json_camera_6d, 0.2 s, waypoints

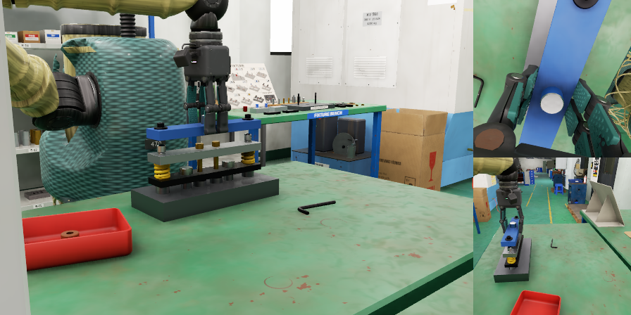R -58 -67 943, 0 98 20, -64 -15 75, 46. Base. Camera 1125, 0 -98 -19
{"arm": {"position": [-0.058, -0.067, 0.943], "rotation": [-0.769, 0.126, -0.627, -0.639, -0.150, 0.754], "gripper": 0.046}, "base": [0.000, 0.000, 0.000]}

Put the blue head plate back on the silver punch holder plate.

{"arm": {"position": [-0.058, -0.072, 0.943], "rotation": [-0.769, 0.126, -0.627, -0.639, -0.149, 0.754], "gripper": 0.036}, "base": [0.000, 0.000, 0.000]}
